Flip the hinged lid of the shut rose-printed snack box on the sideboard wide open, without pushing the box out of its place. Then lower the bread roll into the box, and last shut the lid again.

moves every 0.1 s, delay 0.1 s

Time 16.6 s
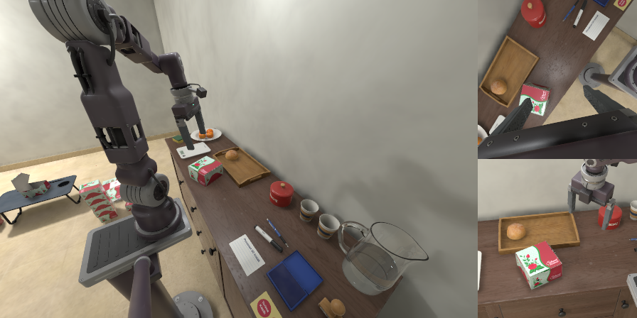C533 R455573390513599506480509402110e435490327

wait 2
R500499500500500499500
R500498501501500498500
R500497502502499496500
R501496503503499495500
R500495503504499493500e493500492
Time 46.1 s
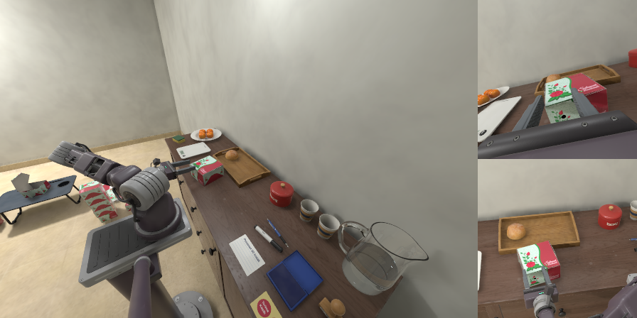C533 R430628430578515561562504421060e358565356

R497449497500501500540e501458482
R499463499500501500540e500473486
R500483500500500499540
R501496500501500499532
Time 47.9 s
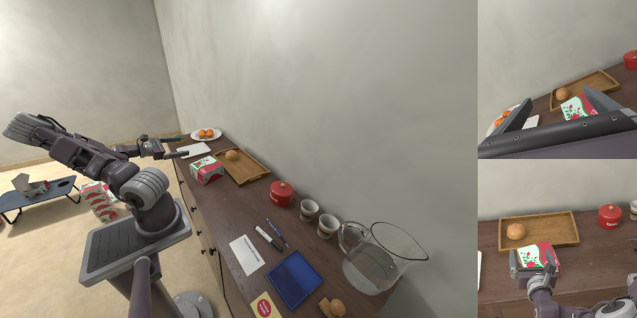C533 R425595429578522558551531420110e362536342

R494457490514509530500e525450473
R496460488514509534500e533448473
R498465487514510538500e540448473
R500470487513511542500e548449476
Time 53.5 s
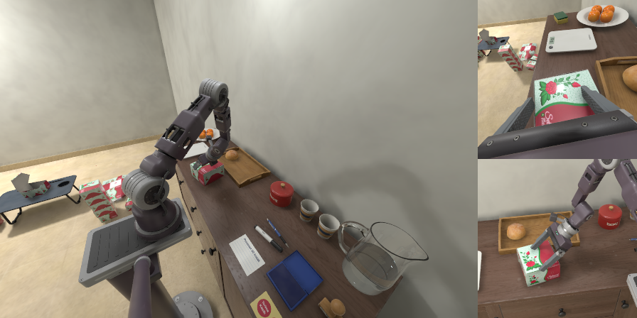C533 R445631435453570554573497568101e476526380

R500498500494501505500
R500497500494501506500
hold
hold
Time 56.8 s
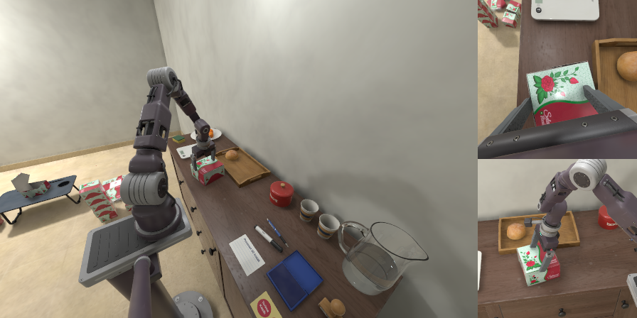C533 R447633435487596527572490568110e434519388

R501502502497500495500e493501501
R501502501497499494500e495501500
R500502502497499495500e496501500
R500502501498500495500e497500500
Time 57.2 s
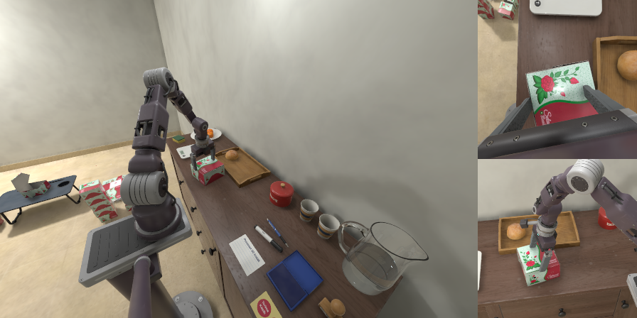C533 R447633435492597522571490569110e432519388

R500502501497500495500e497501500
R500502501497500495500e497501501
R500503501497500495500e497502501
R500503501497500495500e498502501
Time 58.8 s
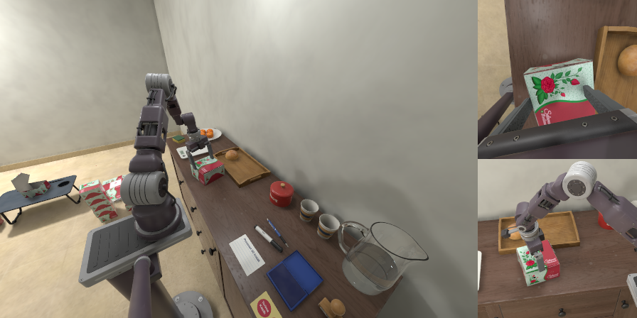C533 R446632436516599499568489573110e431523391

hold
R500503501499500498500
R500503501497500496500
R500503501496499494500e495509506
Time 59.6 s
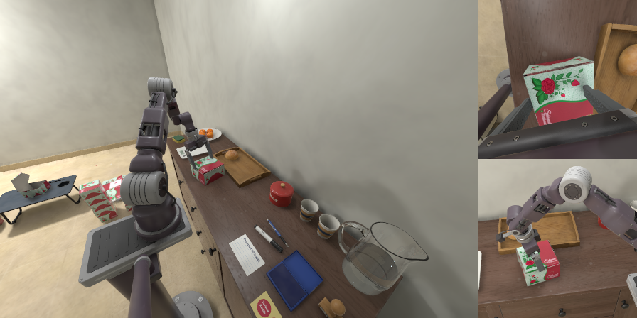C533 R446632436524597491566490575110e430528394

R500503502497500493500e495511506
R500503502497500493500e495511506
R500502502497500493500e496511506
Re496508504
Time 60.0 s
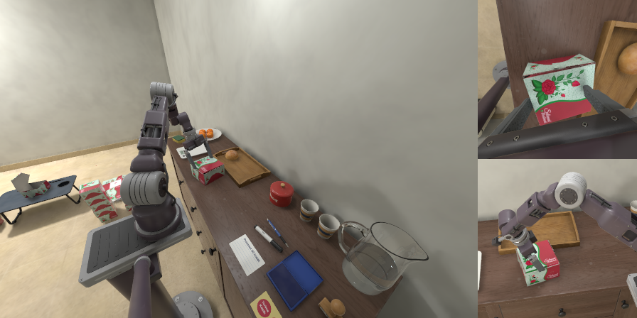C533 R446631436532594485564490576110e429532396

R501503501
hold
hold
R500500500501500499500
R499496499501498499460e503495497
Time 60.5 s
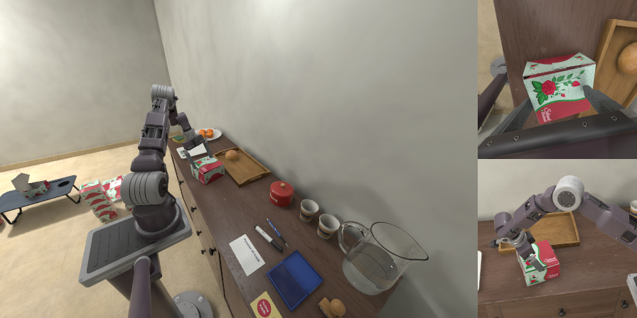C533 R446631436534593484564490576110e429533397

R498487498499489501460e513486493
R498480496498480504460e523479488
R497483491496473506500e526477486
R497493486495472507460
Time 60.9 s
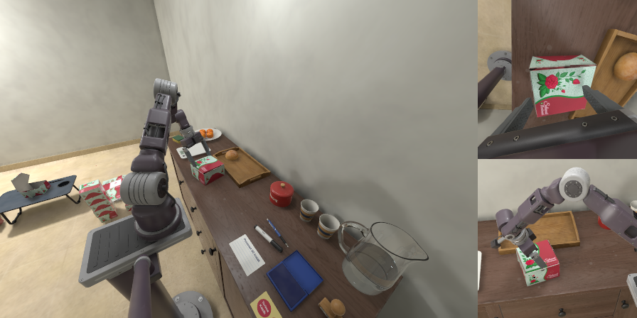C533 R445626435534594489546494589085e436526393

R498500483495472507477
R498502482495473506500
R498502481495472506500
R498502480495472506500
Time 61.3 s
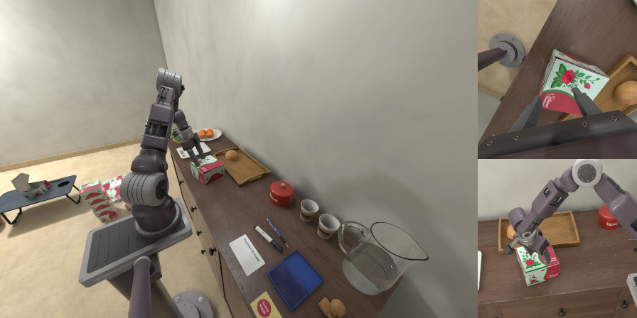C533 R444626428529596495509502600062e441519387

R498502480495472507500
R498502481495472507500
R497503481495473507500
R497503481495473506500
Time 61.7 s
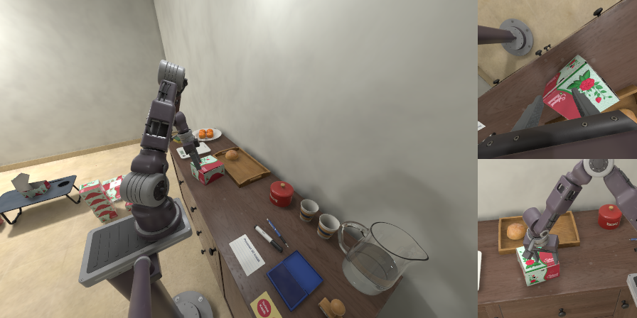C533 R443627420521598499471507595062e446514382

R498503484495472506500
R498503489495472506500
R498504494495472507500
R498505498496474507500
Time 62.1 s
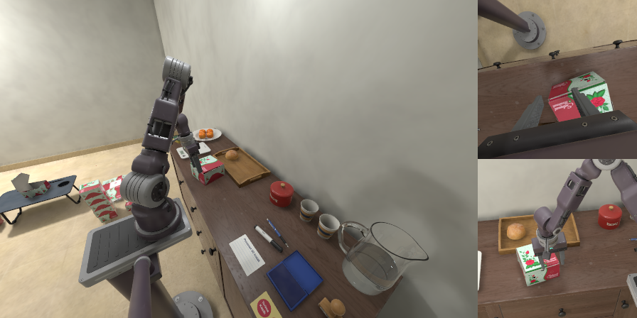C533 R442628415513599499437509577062e452513380

R499504499497483504500
hold
hold
hold
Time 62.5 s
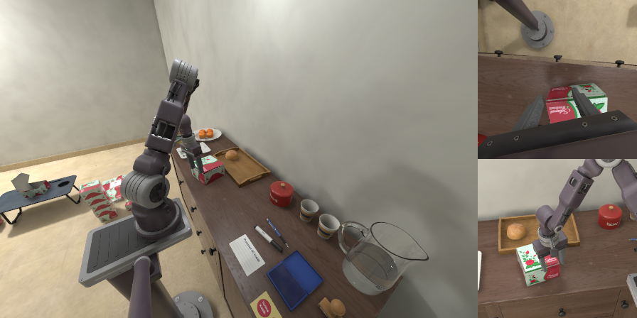C533 R441629415510599499425508566062e455514380

R502505500499499499500
R504511500497498498500
R504513501
R503511502499499499500
R502507502
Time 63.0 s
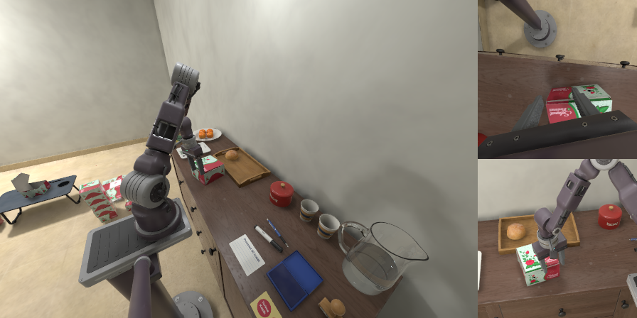C533 R443633415512599496424511564062e455518383

R502504502
hold
R501500501
hold
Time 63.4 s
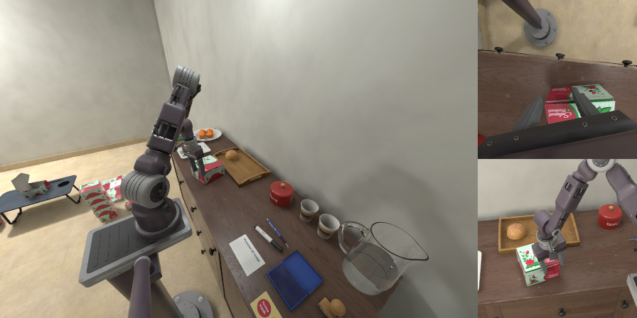C533 R443634416512599496424512564062e455519384

R500500500500500500497
R500500500
hold
hold
R500500500500500500497
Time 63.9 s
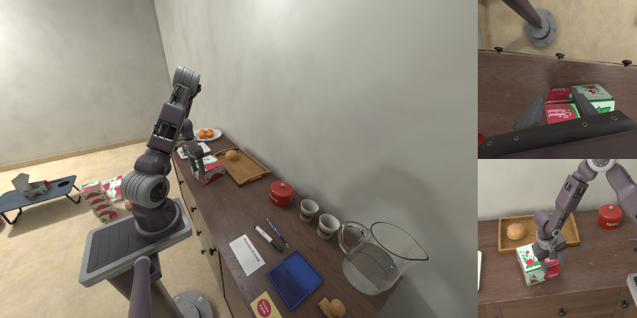C533 R443634416512599496424511564059e455519384

hold
R500500500500500500497
R500500500500500499497
R500500500500500499497
hold
R500500500500500500497
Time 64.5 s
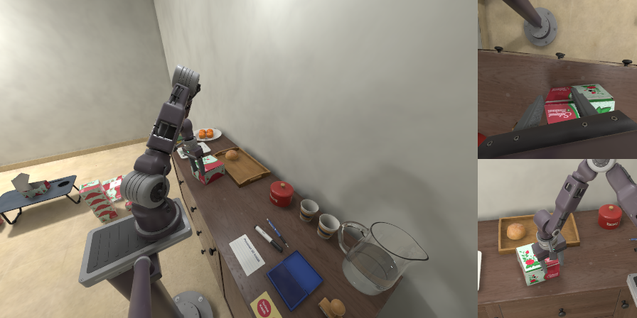C533 R443634416512599497424512564059e455518384

hold
R500500500498500498500
R500499500496500496497
R500499500495500494500
R501500500494499493500e494509510
R501500499494499493500
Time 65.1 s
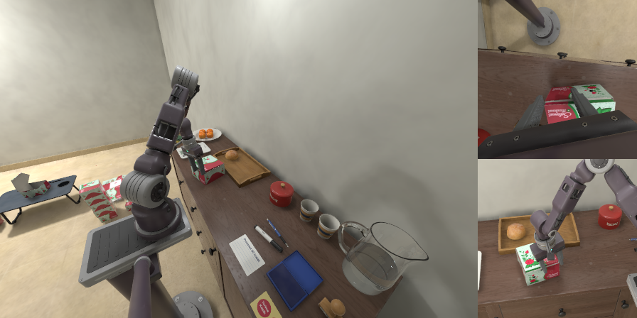C533 R443633416517598493425518564059e453520386

R501500499494499494500
R501500499495499494500
R501500500495499494506
R501500500495499493500
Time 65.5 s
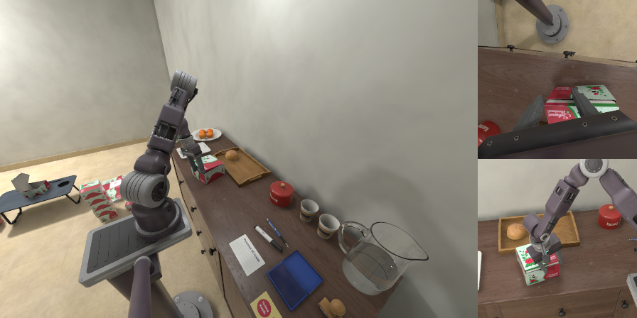C533 R443632416524596487426527561061e450522389

R501500500494499493506
R501500499495499493500
R501501499495499494506
R502501499496499495506
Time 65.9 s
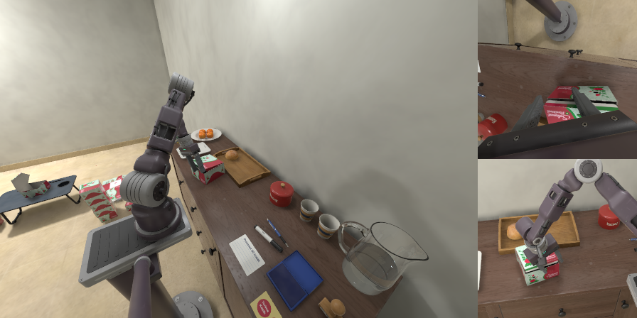C533 R443631416531593482427536558063e447525391

R502502500497500497506
hold
R501502499499501499506
hold
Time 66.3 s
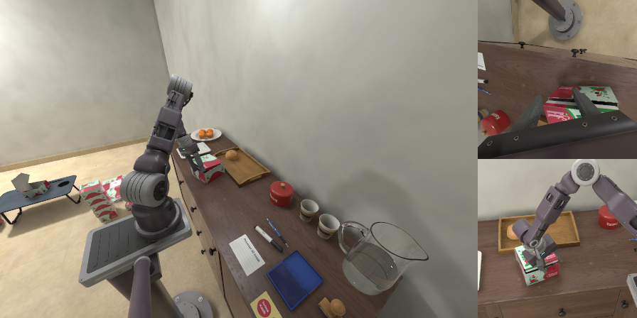C533 R444631416533592480427538557064e446525392

hold
R502502501499500498492
R503501502499500498510
R503501502499500498509
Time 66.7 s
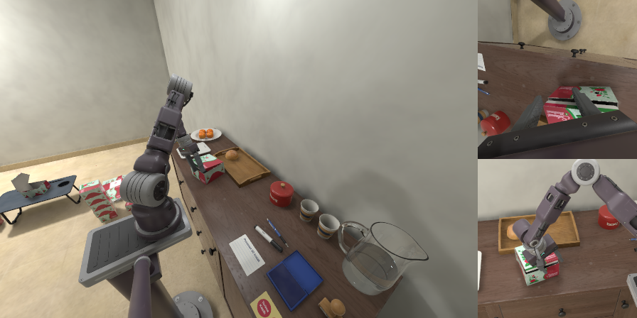C533 R444631416533592481427538557064e446525392

hold
hold
R500501499
R496498495
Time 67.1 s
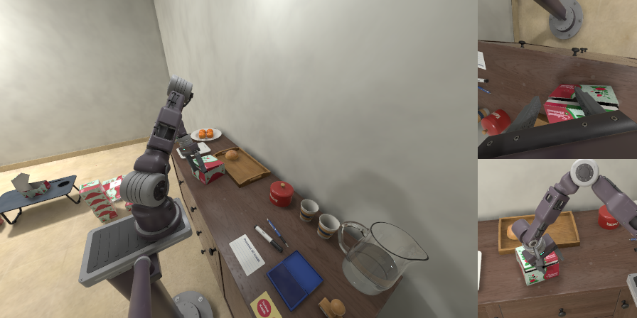C533 R444632417534592480428540557073e446526392

R492495491501501501500
R492487492506502509500
R495480497512504518460
R498475500516505523460
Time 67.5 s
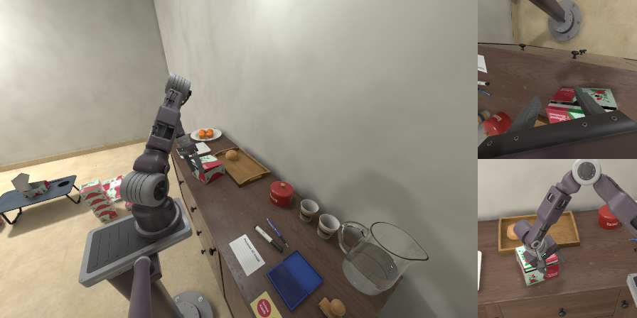C533 R442628414528595484426532560063e450518385

R498474502517505523471e537467453
R497474501516505523500
R498474501515505523500
R499483501510503515500
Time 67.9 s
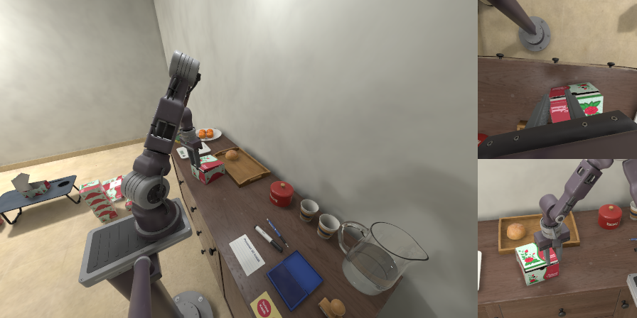C533 R441618415497600506426494568024e463507367

hold
hold
hold
R500500500
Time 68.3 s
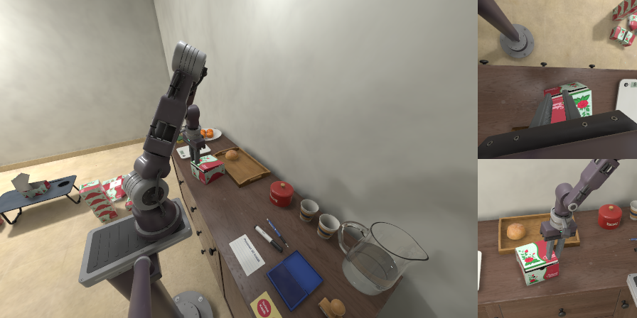C533 R441615415488598512429483568024e465506364

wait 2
R500501499
R501502496499500501500
R503504491497499502500e500500501
R504507485494499503500e499500501
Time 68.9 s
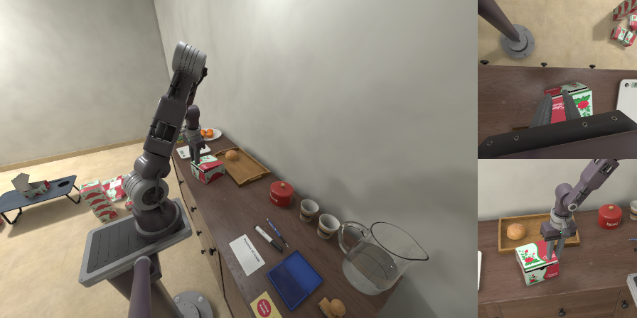C533 R441616414487598511429483568024e465506364

R504509479493498504500e498500502
R503510473491498506500e499501502
R501510470491497508500e499501503
R497508470492498510500e498501503
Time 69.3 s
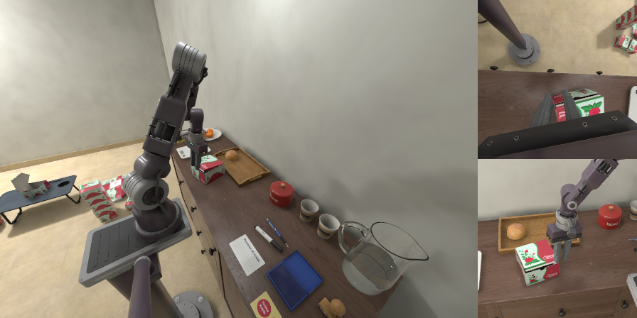C533 R442619405480598501428485568024e465506365

R492506472494498513500e498501503
R488503478497499515500e498501503
R484499486501500516500e498501504
R483496496505502516500e498501503
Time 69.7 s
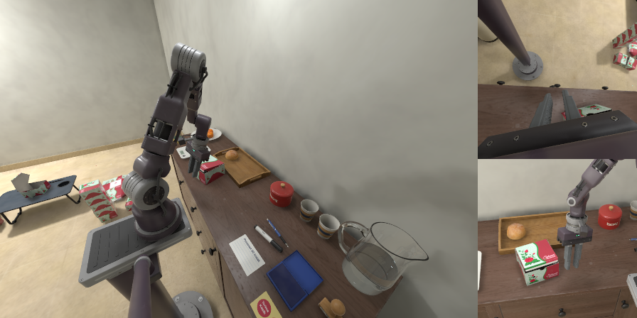C533 R439621395463593496430476568024e464506366

R483494507510503515500e498501503
R487492517514504512500e498501503
R492491525517505509500e498501502
R498490531518506506500e498501502
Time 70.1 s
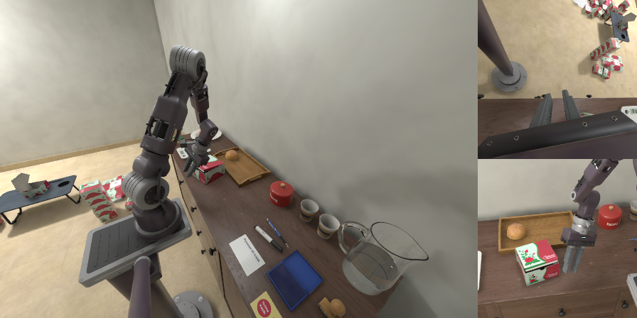C533 R433619399447584510440454565024e463507366

R504491535519506503500e499501502
R509491534518506500500e499501501
R512492531516506498500e500500500
R512493526513505497500e500500500
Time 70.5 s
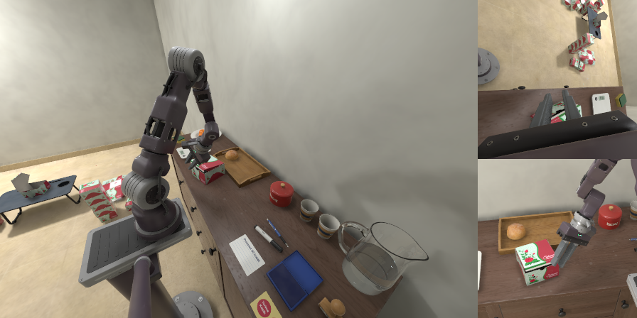C533 R435615412447578534446438557024e462507367

R510495519510504497500
R507496512507503498500e500500500
hold
hold
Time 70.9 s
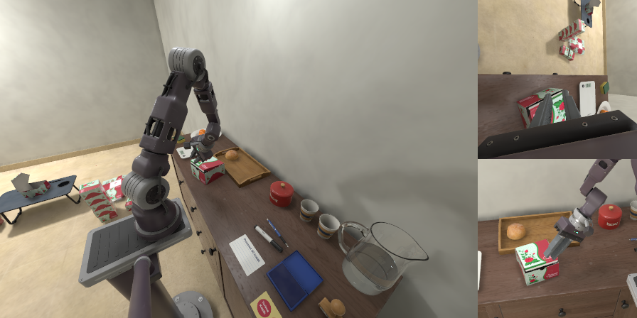C533 R439613418452574546446433552024e462507367

hold
R495507501506506506500
R491513503512512512500
R491517505516517516500
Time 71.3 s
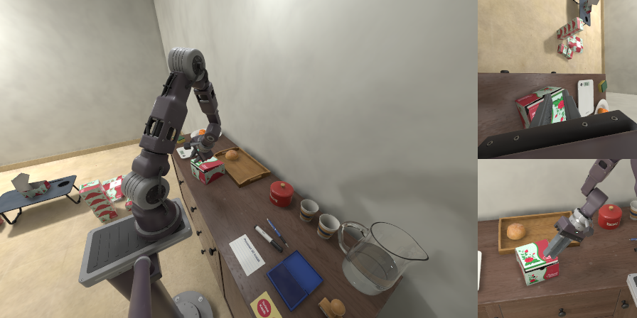C533 R437615419451570552452428551024e470511368

R494516506517518516500
R495516506517519515500
R496516505517519515500
R496516504517518515500
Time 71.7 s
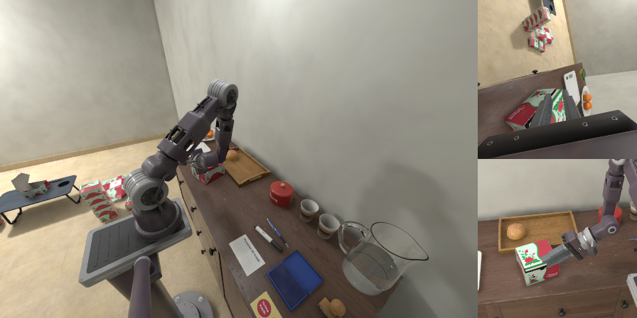C533 R434621421454545576480411541024e490539378

R497515504517518515500
R497513505517518515500
R499511506516517514500e504599498
R500507504511512510500e501565494
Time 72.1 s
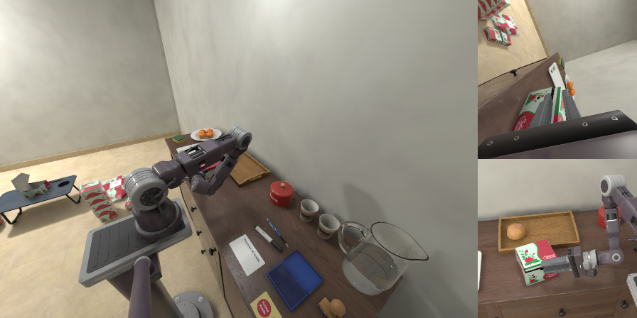C533 R433627423469518593506402521024e497580381

Re500528495
hold
hold
R503502505500501500500
